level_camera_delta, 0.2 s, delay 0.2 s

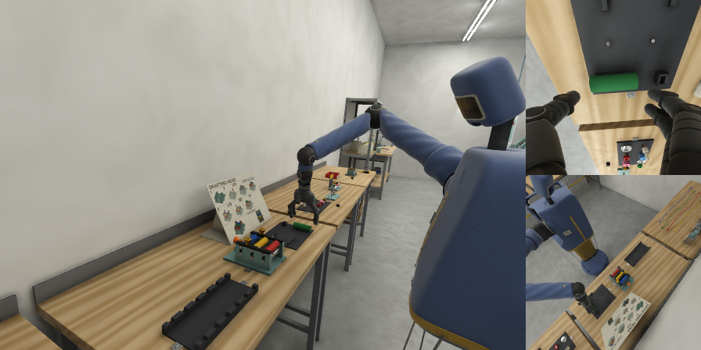R 246 514 1343, 11 96 26, -81 -6 58, 113, tips 0 -68 177, 15 67 178, -15 67 179. Base. Camera 1455, 1 21 98, 100 -5 0

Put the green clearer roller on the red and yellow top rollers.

R504533505500500500501t500500500i500500500m500500500 B500500500
